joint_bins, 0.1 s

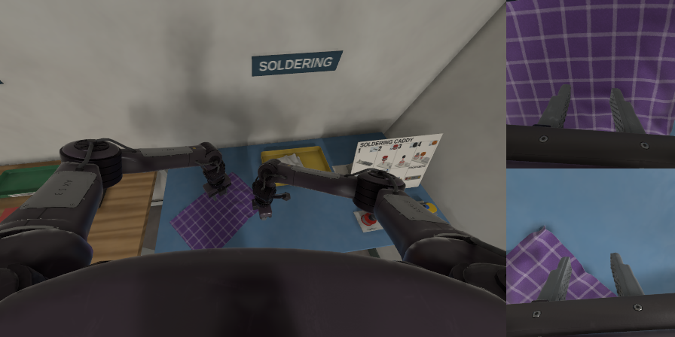R joints 51 19 -89 82 -74 -32 50, 367 -42 104, -6 -2 -100, -99 -15 6, 46. L joints 69 27 -110 77 -61 -12 -2, 449 158 104, -4 5 -100, 61 -79 -7, 46. Torso joints 948. Base. Head 0 57. Camera 127 1 845, 54 0 -84, 0 -100 0

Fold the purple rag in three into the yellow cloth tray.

126 126 131 127 128 125 142 107 130 127 125 124 131 133 128 108 128 128 128 128 128 128
